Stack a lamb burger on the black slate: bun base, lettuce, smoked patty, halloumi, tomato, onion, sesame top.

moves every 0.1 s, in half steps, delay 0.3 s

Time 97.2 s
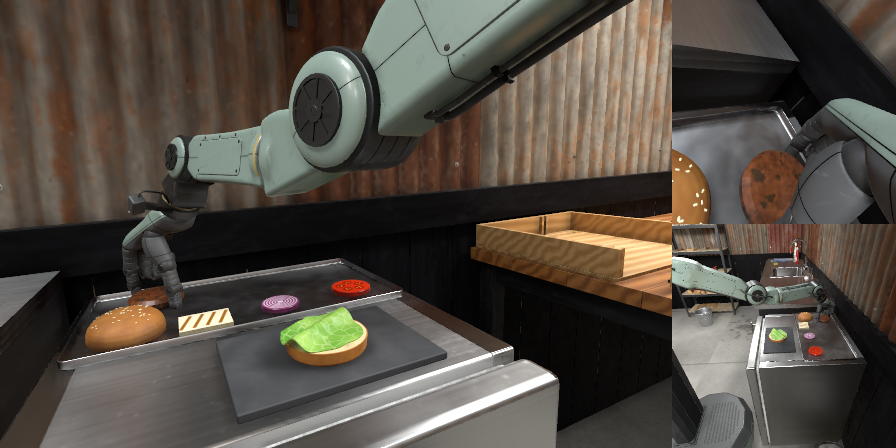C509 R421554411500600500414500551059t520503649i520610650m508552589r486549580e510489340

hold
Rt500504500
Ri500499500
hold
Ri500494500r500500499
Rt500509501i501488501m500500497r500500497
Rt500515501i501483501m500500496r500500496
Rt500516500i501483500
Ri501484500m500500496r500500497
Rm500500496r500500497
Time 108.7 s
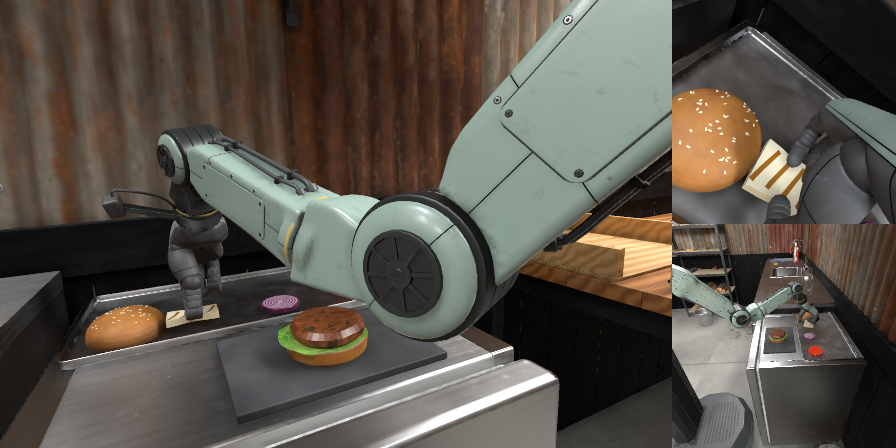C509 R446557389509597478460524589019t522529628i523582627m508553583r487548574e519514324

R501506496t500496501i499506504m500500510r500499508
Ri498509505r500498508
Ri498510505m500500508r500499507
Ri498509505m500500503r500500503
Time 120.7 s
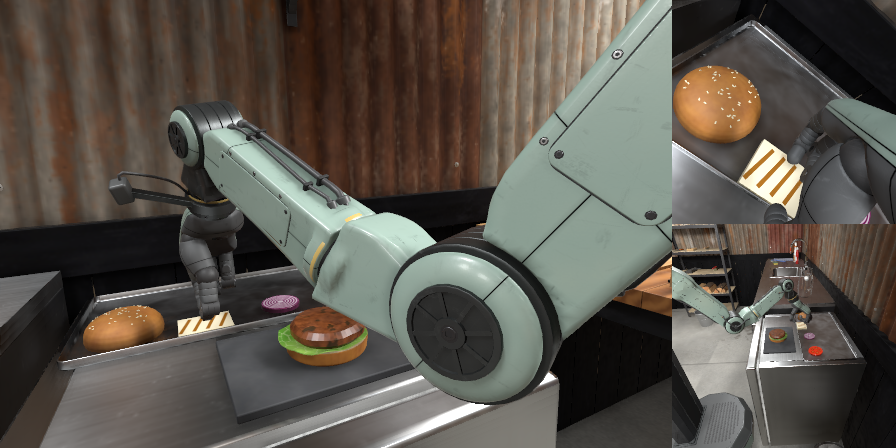C509 R455551381507599486460516590037t520518637i520595639m508553590r487548579e528525314

R501494498t502495501i500505501
R502500494t501497500
R502502494t499498500
Rt498499500
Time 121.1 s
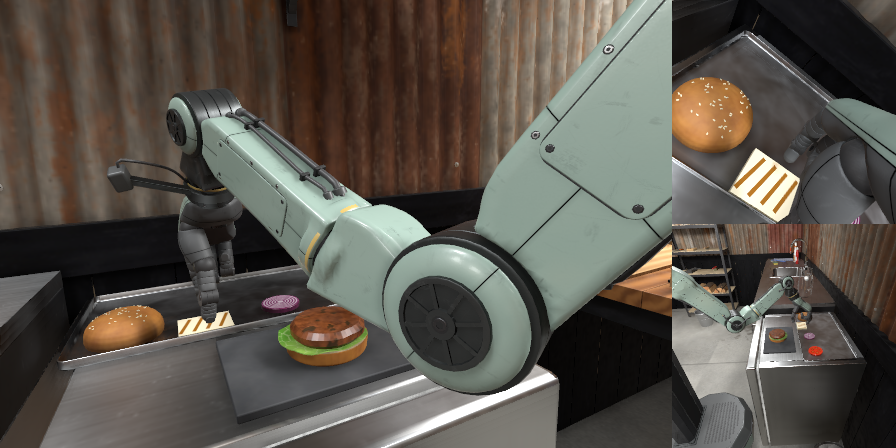C509 R455548382506599487460514590054t520507649i519606650m508553590r487548579e527524314

R500502500
R500502500
hold
hold
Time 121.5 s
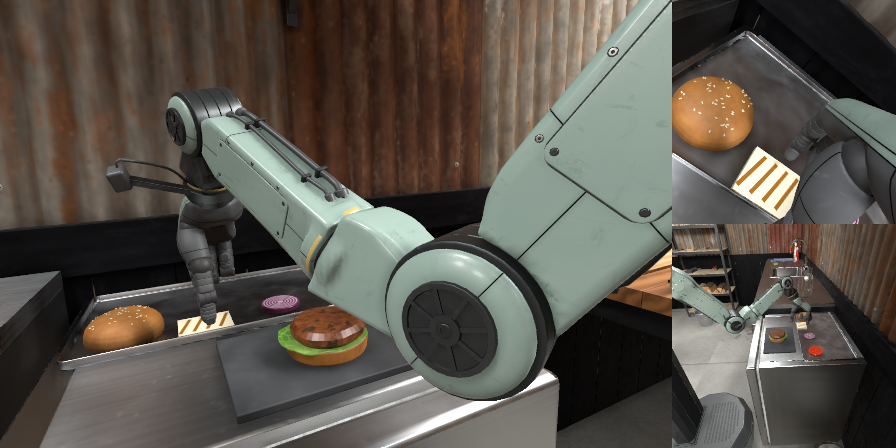C509 R455548381506599488460514590057t520504649i519607650m508553590r487548579e528525314

R499514502499500502500
R498526506t500502500
R498524506t500505500i500496500
R497516501t500507498i500493497
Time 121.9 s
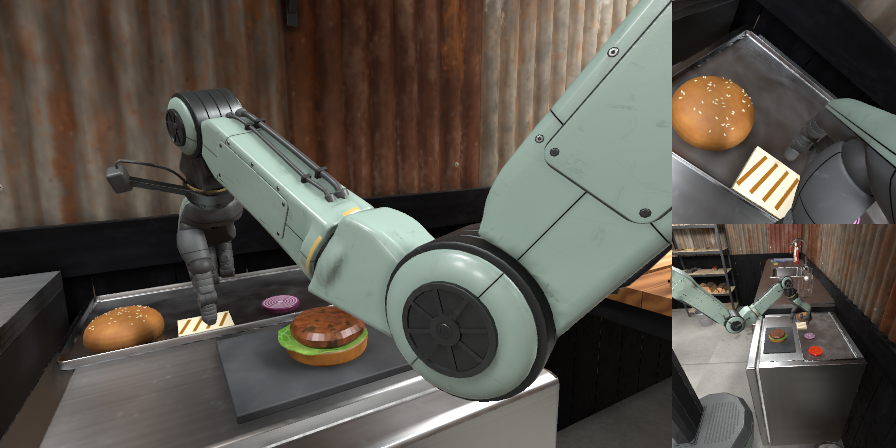C509 R455549381506599487460514590056t519504649i519607650m508553590r487548579e528525313

R497508501t500509493i500490492
R499508502498500499500t501511485i501489487
R499502504493500497500t502510483i502490484
R499496504489500496500t502508487i503489488
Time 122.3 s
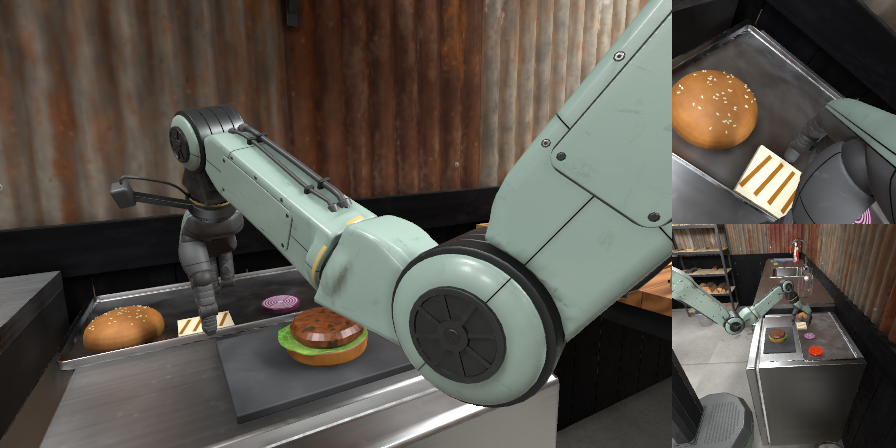C509 R454553382506599487460514590045t520512646i519600647m508553590r487548579e529525313

R501488498487500495500t501507494i502489494
R503484493486498493500t501507498i502490498
R504484489488498493500t500507500i500502500
R505490487491500497500t500498500i500499499
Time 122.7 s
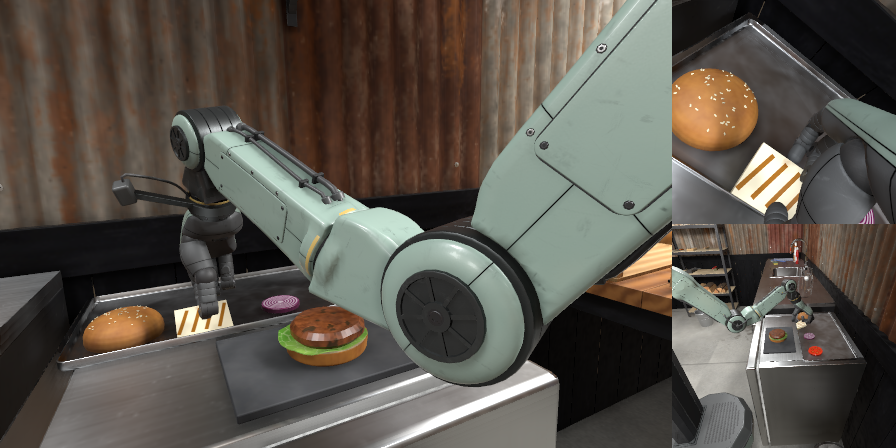C509 R454552382508598480460522589027t522525629i522588631m508553590r487548579e526523316

Rt500494500i500498500
R503500497498500499500t500497500
Rt500504500i500495501
Rt500505500i500495501
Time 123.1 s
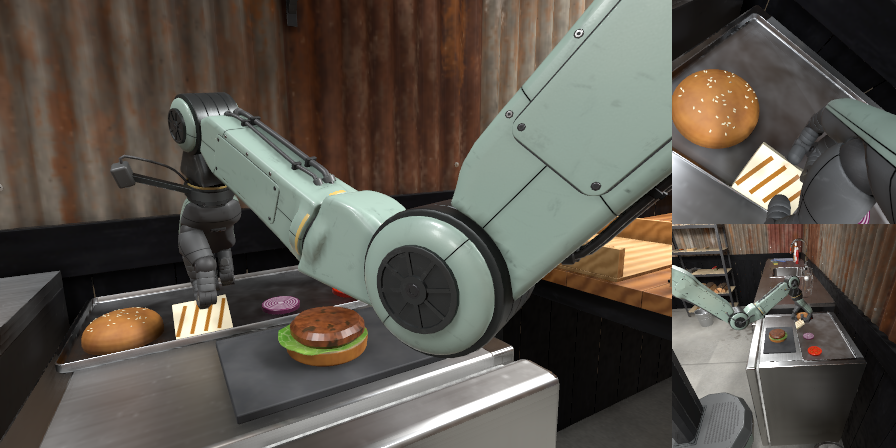C509 R455550380511596474460529587024t522526629i522587630m508553590r487548579e524520319

Rt500505500i500497500
hold
Rt500503500i500498500
R499500497t500506500i501495500
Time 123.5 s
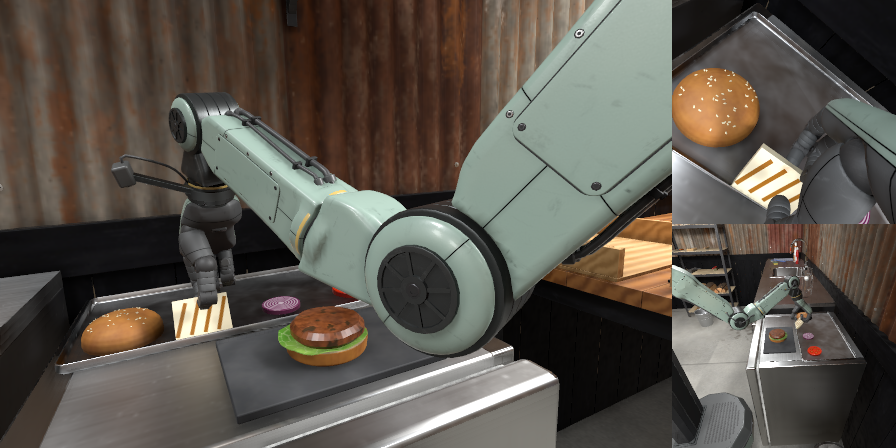C509 R455550380512596473460529587018t522530629i523581631m508553590r487548579e524520319

R500500494t500509500i501492500
R500500494t500509500i501494500
R501498496t500507500i500495500
R501498496t500498499i500499499
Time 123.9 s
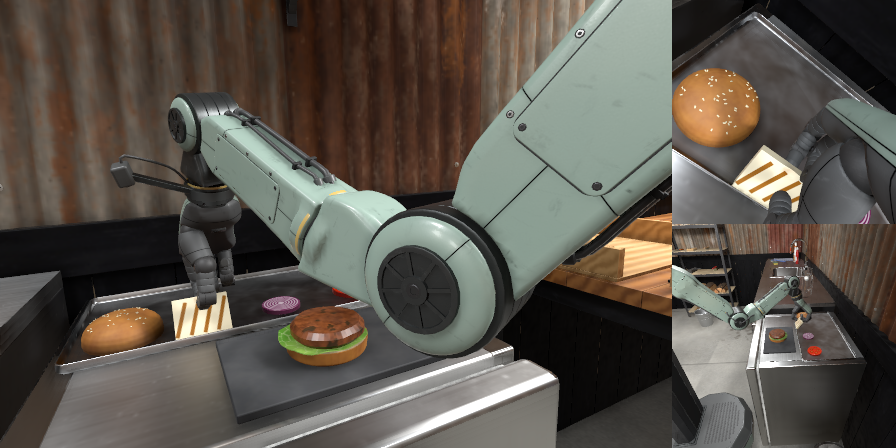C509 R455550379511596473460529587009t522536629i524576631m508553590r487548579e525521318

R501498498i500496498m500500498r500500499
R501496498i500497500m499500500r500500501
Rt500502500m500500501
Rt500505501m500500501r500500501
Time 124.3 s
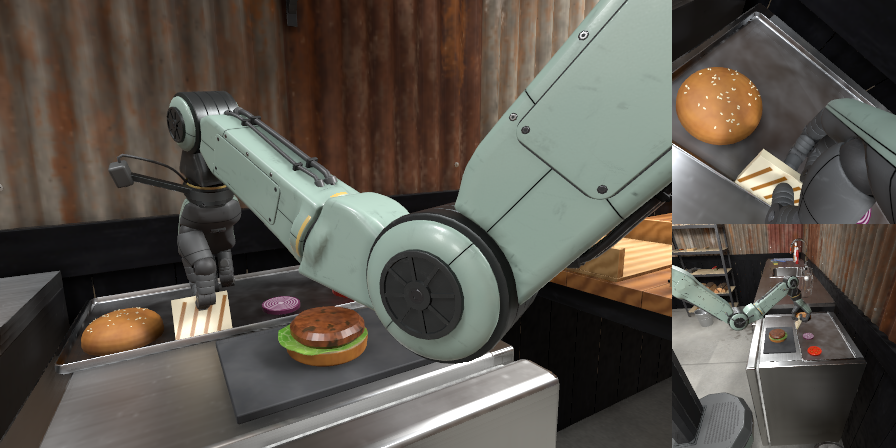C509 R456550378511596473460529587004t522539628i524572630m508553589r487548579e525521318

Rt500505500i500499500
Rt500500499i500498499r500500499
Rt501502498i501495498m500500497r500500497
Rm500500496r500500496
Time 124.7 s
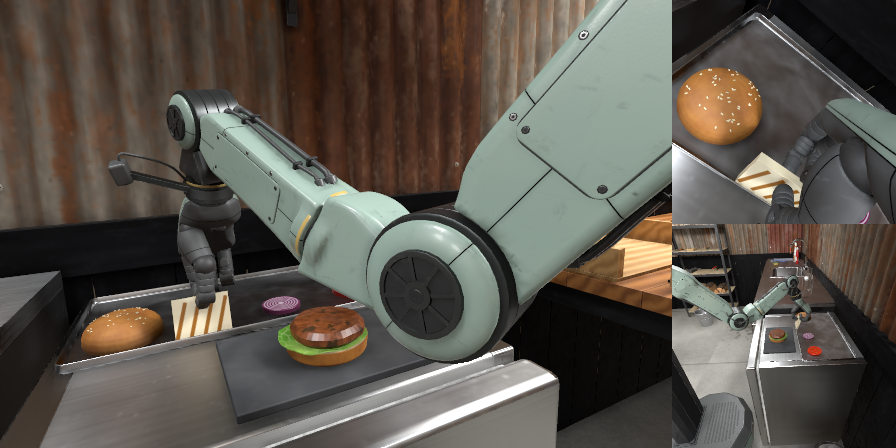C509 R456549378511596473460529587000t522542629i524570631m508552589r487548580e525521318

Rm500500496r500500496
Rt500503499i500496499m500500496r500500496
Rm500500496r500500497
R500492500t500504499m500500496r500500497e500492500
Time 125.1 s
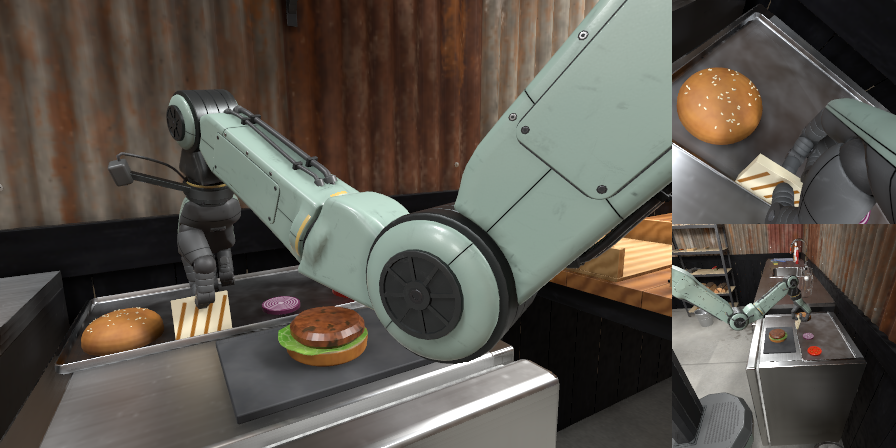C509 R456549378512596473460529587000t523541628i525568630m508552586r487548576e525521318

R500480500i501496498m500500496r500501497e500480500
R500466500m500500497r500501497e500466500
R500456500t500503499i500497499m500501499r500502498e497458501
R500446500t500502499i500498499m500500501r500501501e497456503
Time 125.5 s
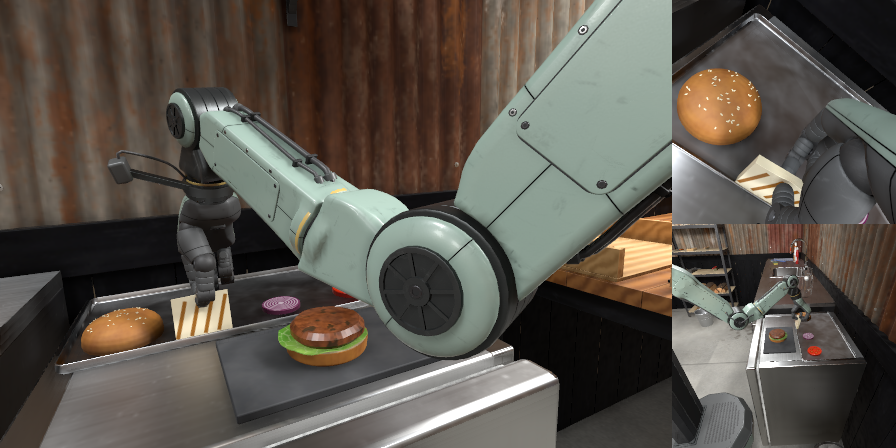C509 R456547378512596473460529587000t522541629i525567631m508553580r487549572e525519318

R502452501m500500503r500500502e497458501
R500460500i500498499m500500504r500499503e500460500
R500462500m500500504r500499503e500460500
R500458500r500499503e500460500
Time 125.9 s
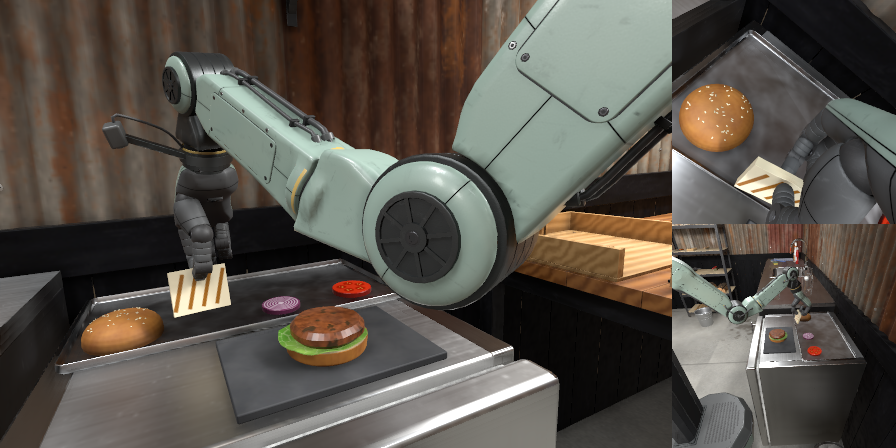C509 R456536378511596473460529587000t522541629i524568631m508553580r487550572e524509318

R500460500m500500502e500460500
R500462500t500502500m500500502r500500502e500460500
R501460498e500460500
R501460498m500500502e500460500
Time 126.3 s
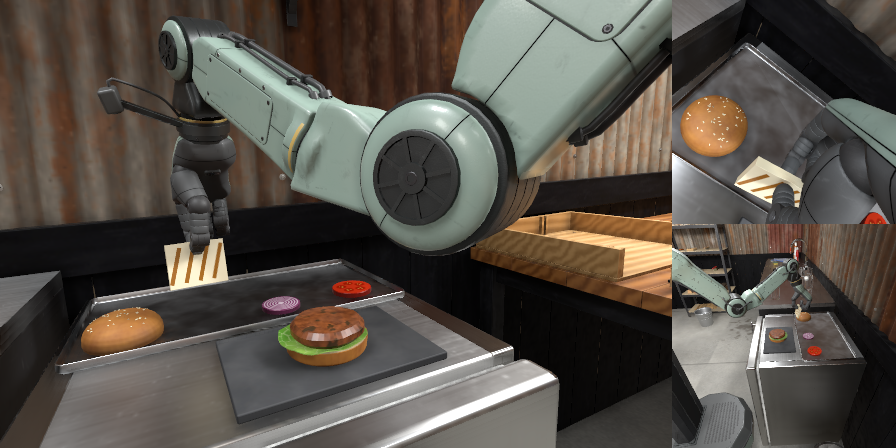C509 R456528378511596473460529587000t522541629i524568631m508553584r487549575e524501318

R500466500t501502499i500499500r500500501e501462498
R502478501e503466497
R502490501r500500501
R500498500m500500501
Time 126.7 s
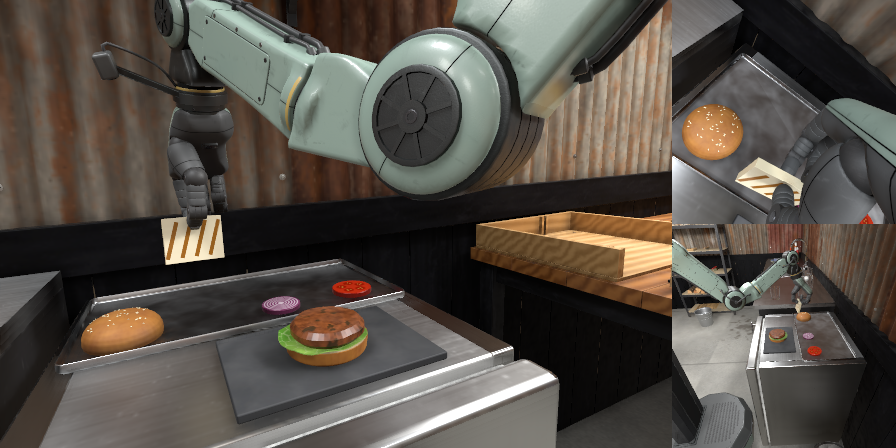C509 R456519378512596473460529587000t522541629i524568631m508552587r487549576e524492318

hold
hold
Rr500500501
R503498499
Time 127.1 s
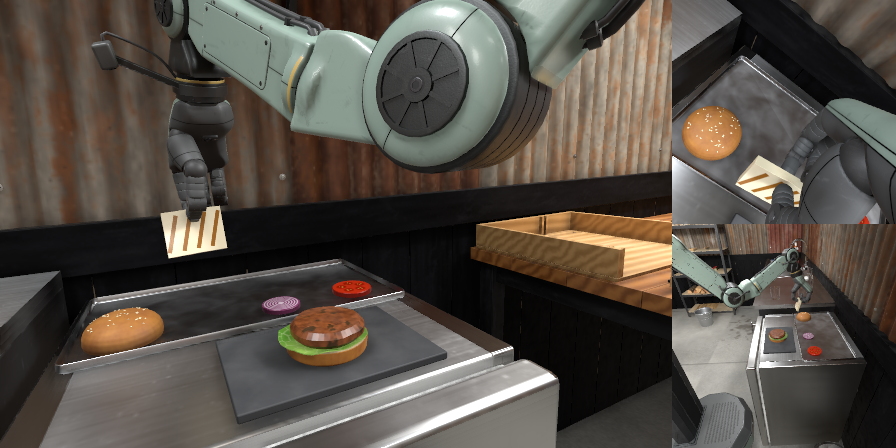C509 R456518378512596473460529587000t522541629i524568631m508552587r487549577e525490318

R518504492500504500500
R539510482500506500500
R560514471500510500500
R578518463500516500500
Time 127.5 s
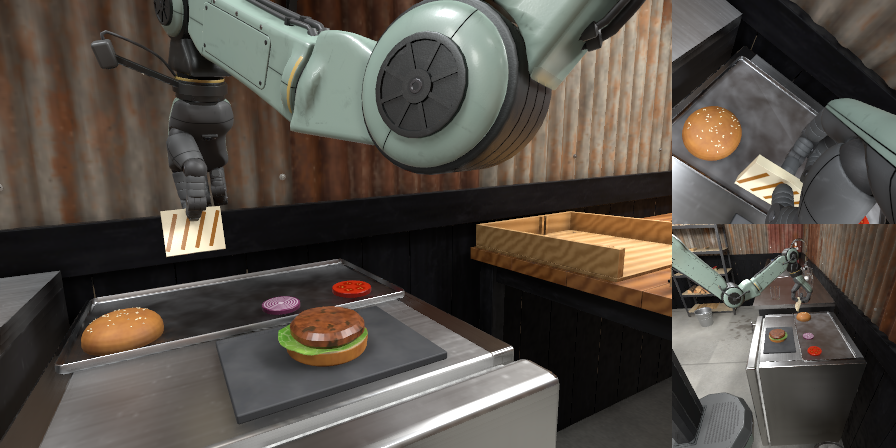C509 R457519377511596473461529588000t522541629i524568631m508552588r487549578e526491317

R588522458499520497500
R594524454499522497500
R596524455499522497500
R593524456499520497500
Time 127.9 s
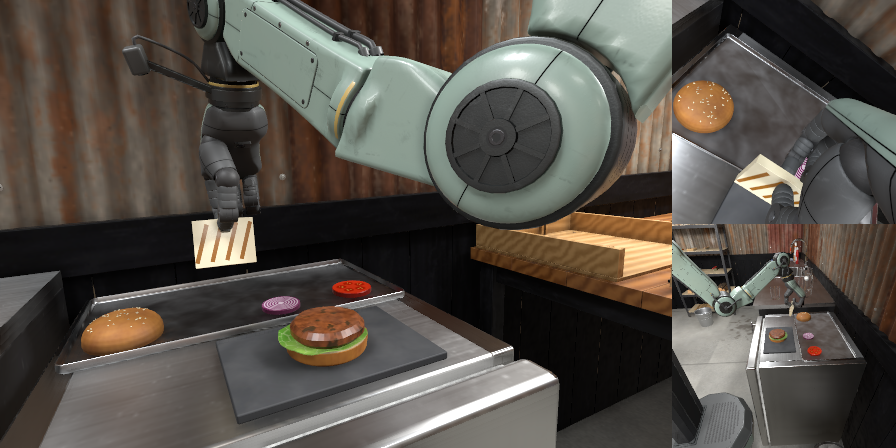C509 R473523370508596472472529591000t522541629i524568631m508552588r487549578e537500308

R586524459499516497500
R571528465498510499500
R550536476
R528540487
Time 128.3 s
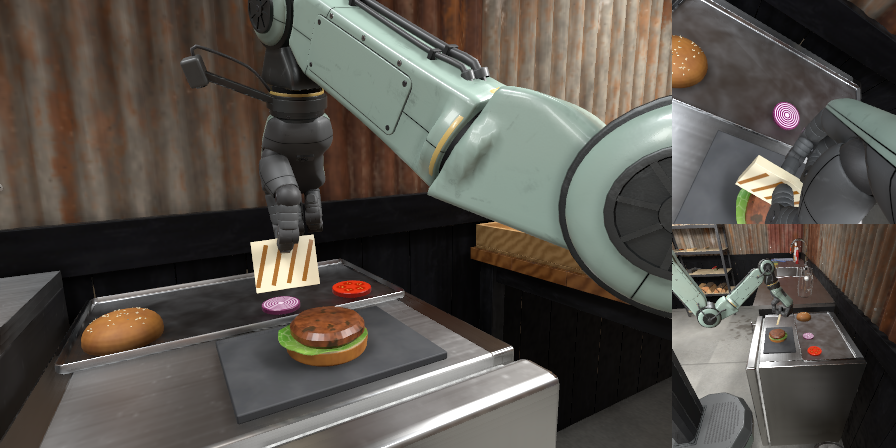C509 R493528360504596472486529595000t522541629i524568631m508552588r487549578e552508296

R513536494499500497500
R503528499
R500514500t500500499i500500499m500500501
Rt500499499i500504499r500499501
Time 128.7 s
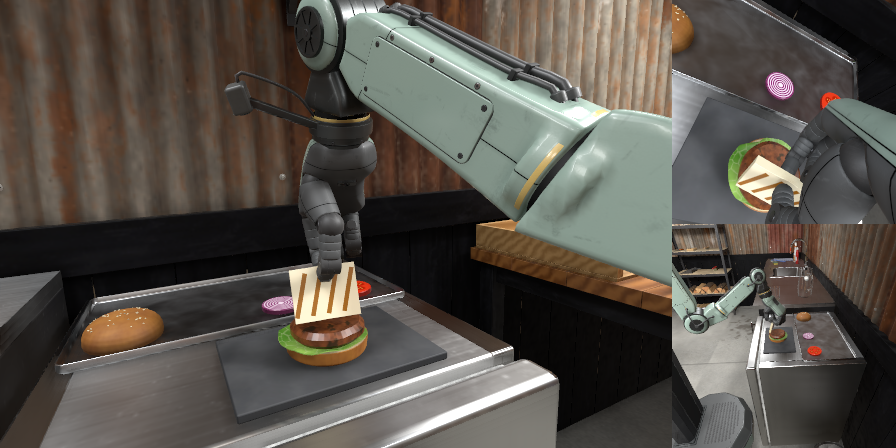C509 R501536356504596471488529595000t522541629i524568631m508552588r487549578e560511289

Rt500497499i499506499m500500502
Rt500498500r500500501
R500498500
Rt500499500i500502500
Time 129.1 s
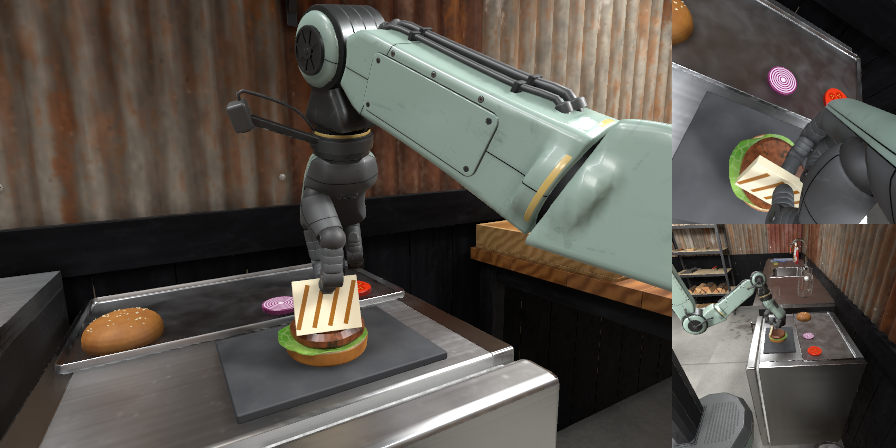C509 R501538356504596471488530595003t522540628i524572630m508552589r487548579e561511289

Rt500496500i499504500
R500498500
Ri500502500
Rt500498500i500501500
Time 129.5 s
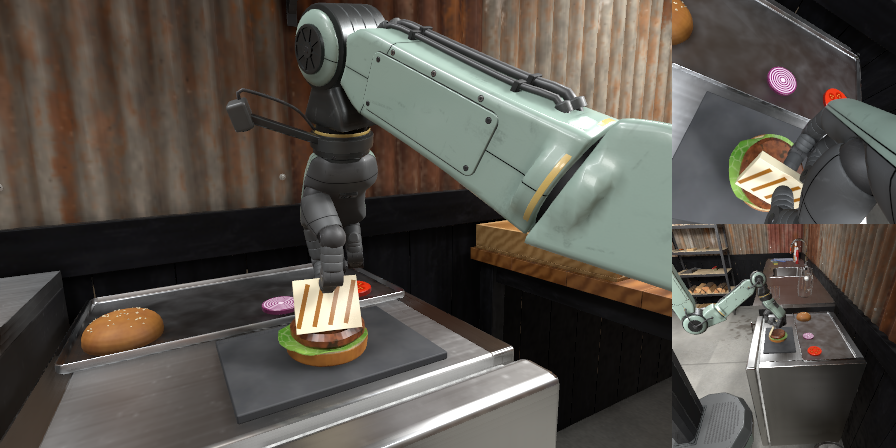C509 R501537356504596471488530595007t522537628i524576630m508552590r487549580e561511289

Rt500496500i499504500
R499500502
Ri500502500
Ri500501500
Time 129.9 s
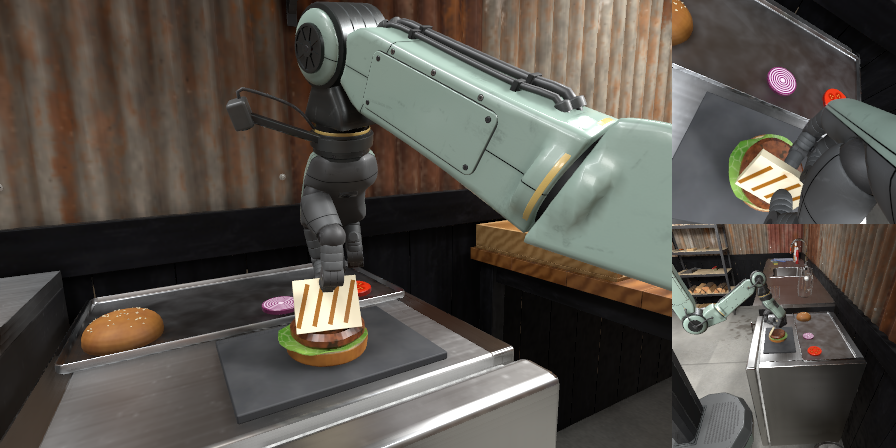C509 R501537356504596471488530595013t522534628i523579631m508552590r487549580e561511289

Rt501496501i500503500
R500502500502500501500t501498501i500502500
R500504500504500501500t500495500i499504500
R500504500t500499500i500501500
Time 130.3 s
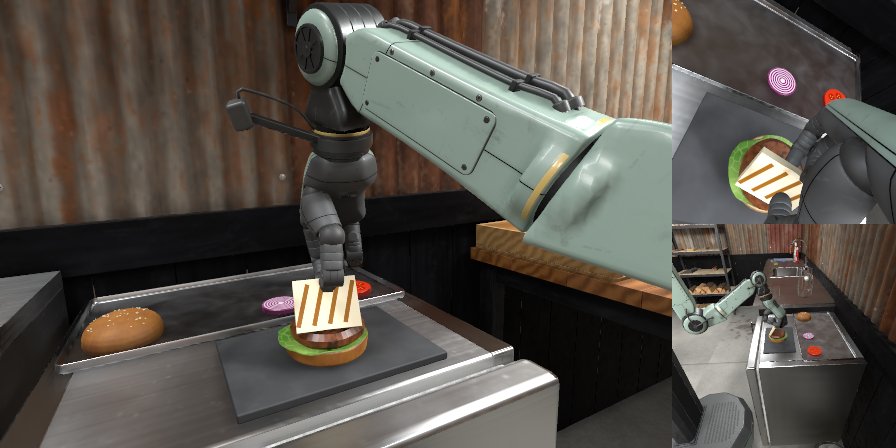C509 R501537356504596471488530595018t522530629i523583631m508552590r487549580e560511289

R497504501504500500500t499496500i499504500
R496504505506500500500t500499500i500501500
R498504506t499495500i499504500
R500504506504500501500t500499500i500501500
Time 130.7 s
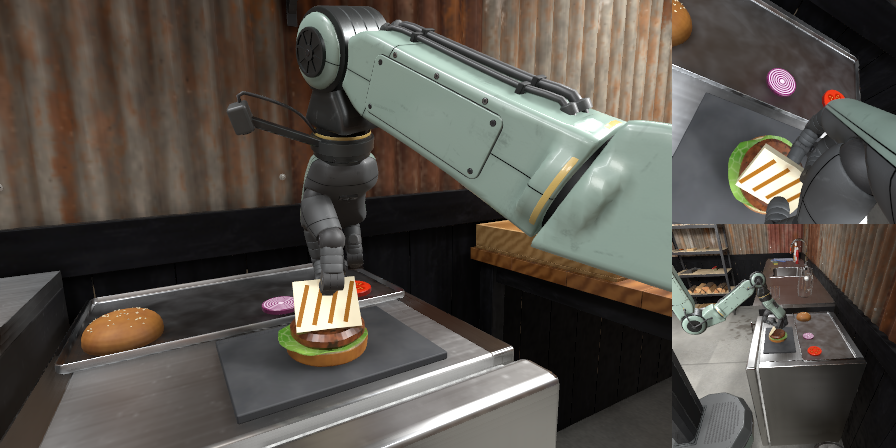C509 R500538357504596473488527595023t522527629i522586631m508552590r487549580e561511288

R500508506506500500500t499496502i499504502
R499510504506500500500t500499500i500501499
R498506506506500502500t499496505i499504505
R498502510506500502500t499498503i499502503
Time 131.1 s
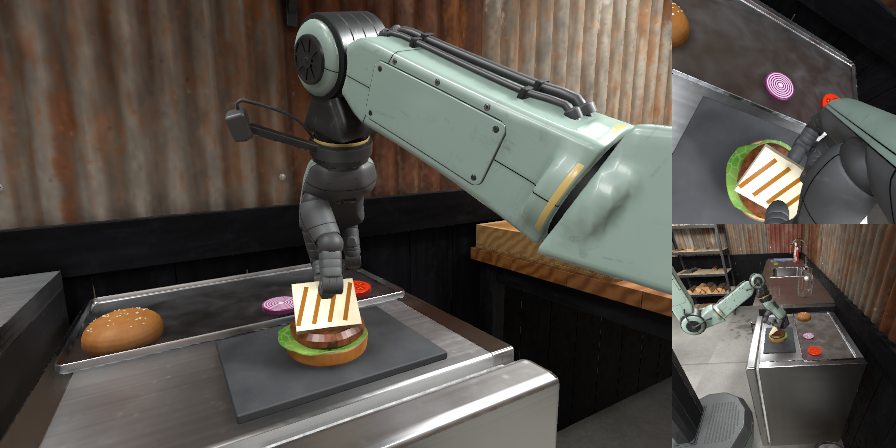C509 R500540358504597477488523596028t522524629i522590631m508552590r487549580e562511287

R500498513t496495508i499504507
R500498511503500499500t497493511i499506511
R500498506t499493513i499505513
Rt504492509i500503508
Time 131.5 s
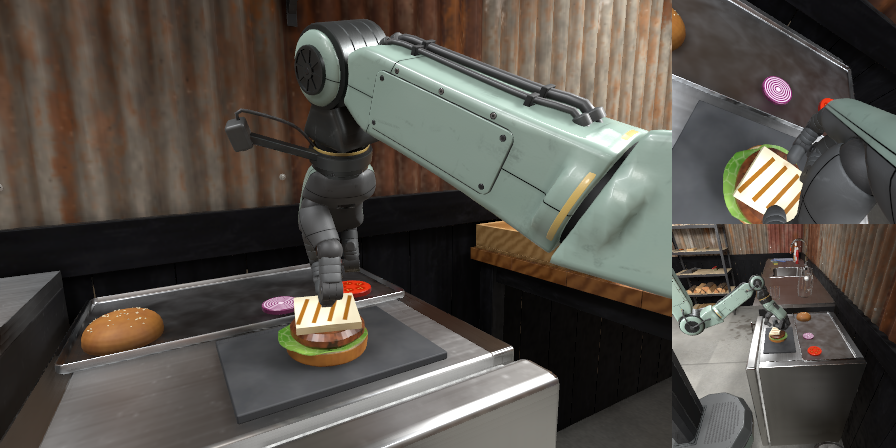C509 R500540360502598480487520597034t520519635i520594636m508552590r487549580e563511287

Rt503497504i500504504
hold
Rt501499501
R501500503
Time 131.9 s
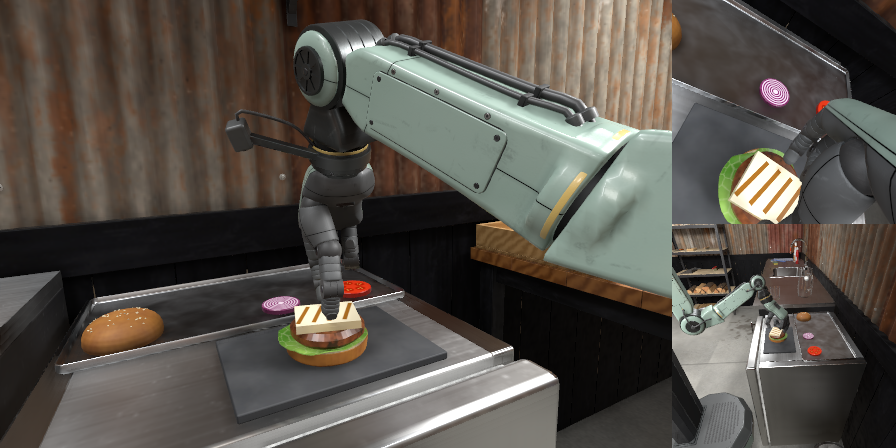C509 R500540361503598481487519597047t521510648i520601649m508552590r487549580e562511287

R502500518t498496500i500502500
R505498538
R509498561502496501500
R513498580502492501500
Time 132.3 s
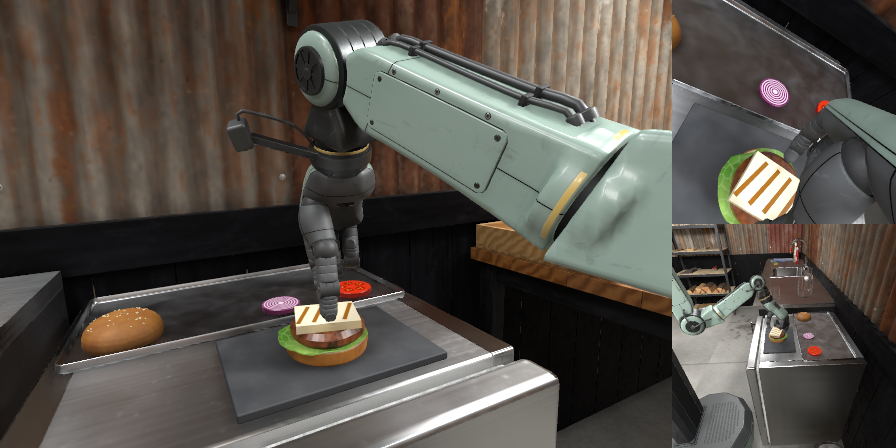C509 R500540363503598481487519597050t522509649i519604650m508552590r487549580e562511288

R514498588502488501500
R516498594504484501500
R517502596504482501500
R516506595504482501500
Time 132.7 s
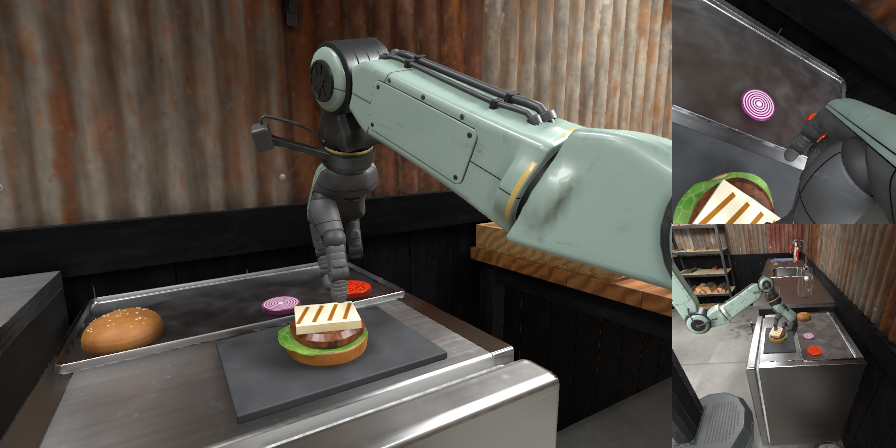C509 R502540379504598482482519597053t520507648i519605650m508552590r487549580e558509297

R516514595506482502500
R515520591506484502500
R513522580504486501500
R510522566504488501500
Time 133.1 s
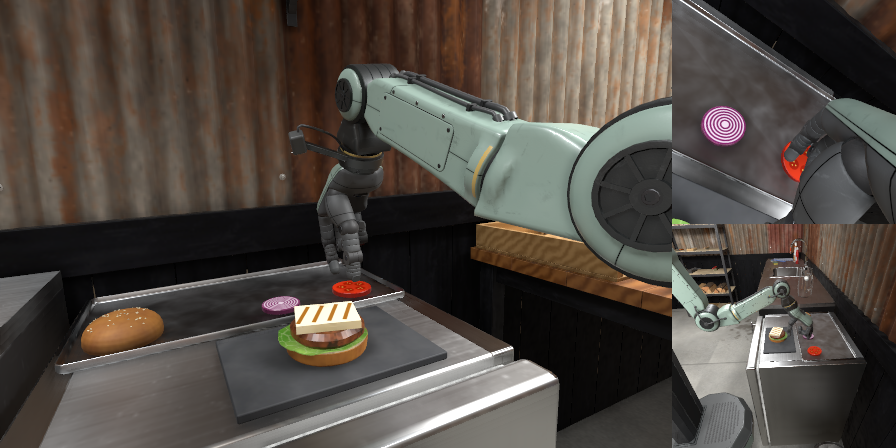C509 R506541400505599484468517593053t520507648i519605650m508552590r487549580e556505310

R507518550504492501500
R506514536504496500500
R504508518
R500502504502500501500
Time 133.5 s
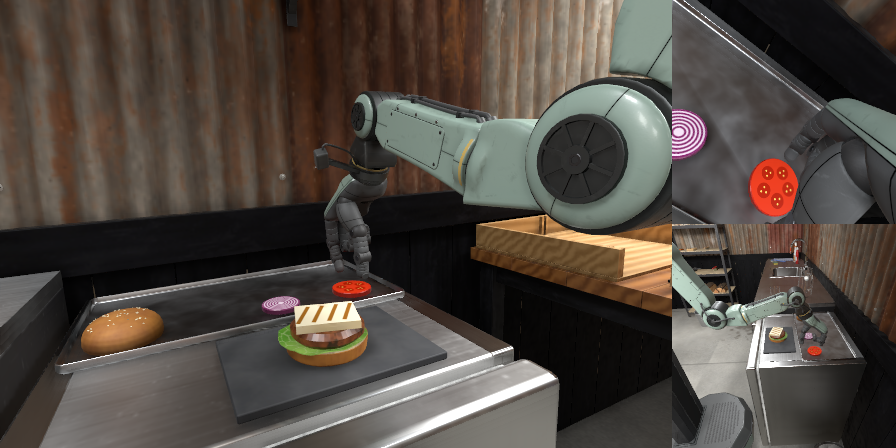C509 R509546416506599486460515590053t520507648i519605650m508552590r487549580e555500320

hold
hold
R499518497
R498532495t500498500i500502500
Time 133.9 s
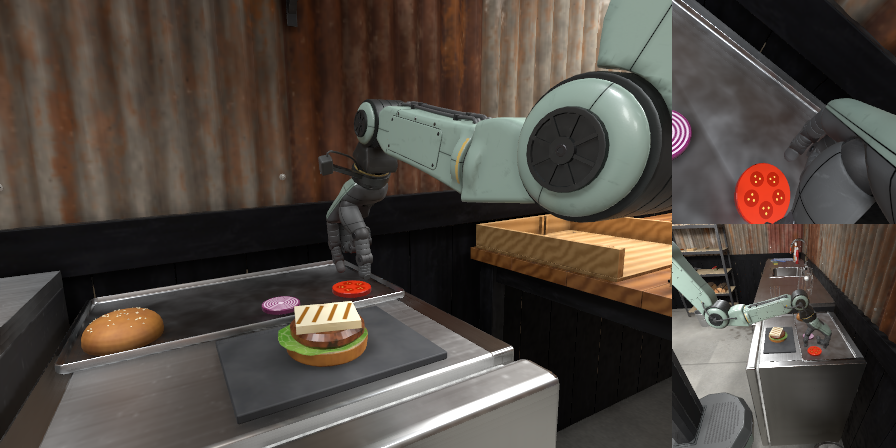C509 R509547418506599487459514590053t520507648i519605650m508552590r487549580e555500322

R502526490
R505512487i500502500
R510504480
R512500474
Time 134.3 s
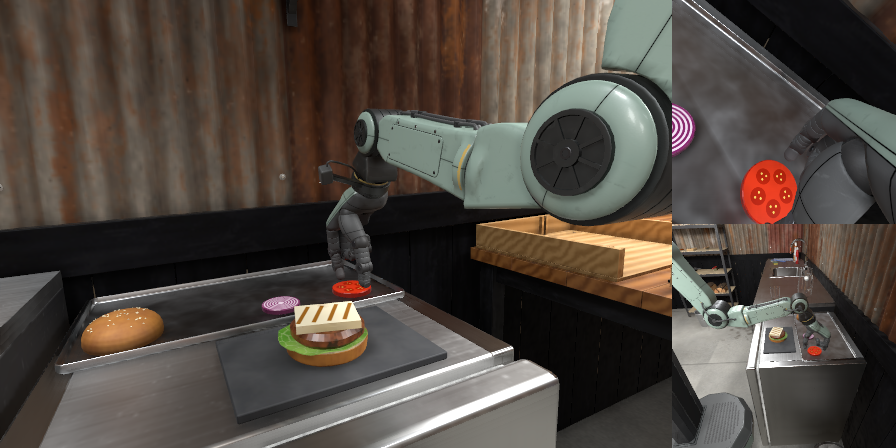C509 R509552417506599487459514590055t520505648i519607650m508552590r487549580e555500320

R514500469
R513500471t500503500i500498500
R509502482t500506500i500495500
R502504494t500508496i500492496
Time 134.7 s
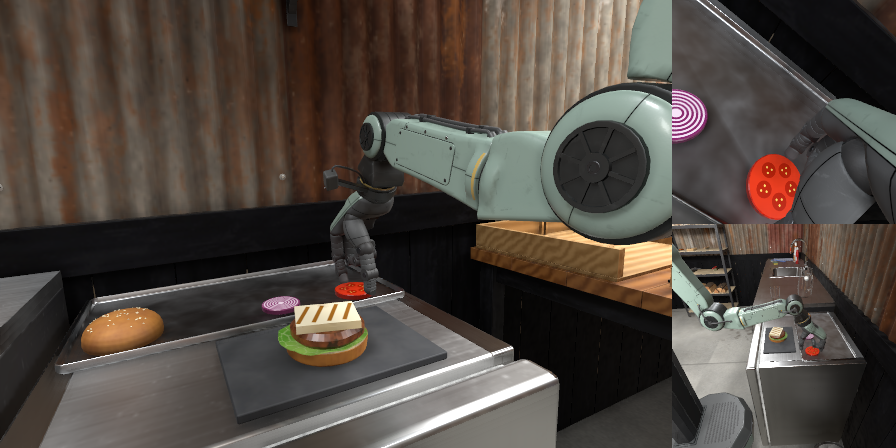C509 R511552412506599488459514590056t520505648i519608650m508552590r487549580e557503315

R500506500498500499500t500511488i500490490
R499506504496500499500t502511483i502490485
R500502504494500498500i502489485
R500498504493500497500t501505491i502489490
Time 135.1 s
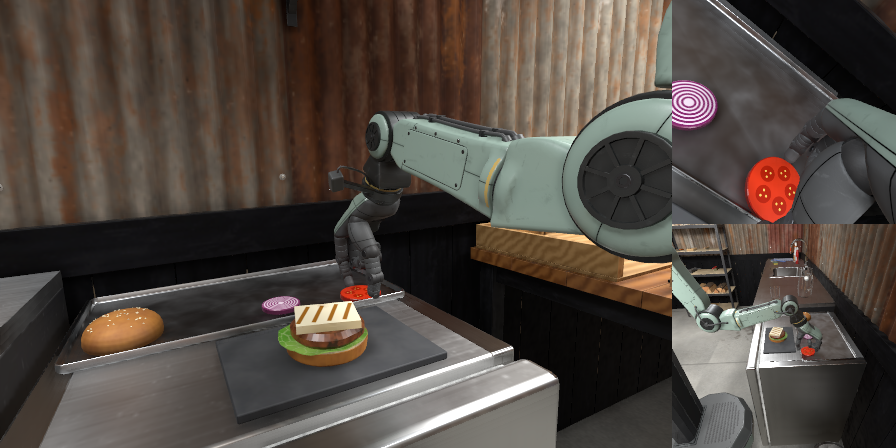C509 R512553409506599487459514590042t520515644i519600645m508552590r487549580e558504313

R501494503489500494500t501507496i502490496
R500492500489500494500t500504498i500496499
R501490498489500496500i500496500
R503488497489500496500i500497500
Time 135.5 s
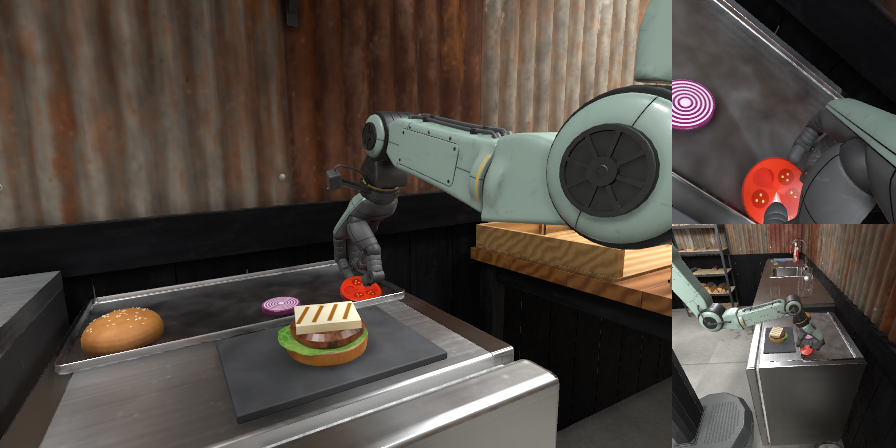C509 R513553410509598482460520589026t522524629i522587631m508552590r487549580e557502317

R505486493493500495500t500502500
R505486491495500496500t501500500i500499500
R507490488t501503499i501497499m500500499r500500499
R507492486t500501500i500499500m499500500r500499500
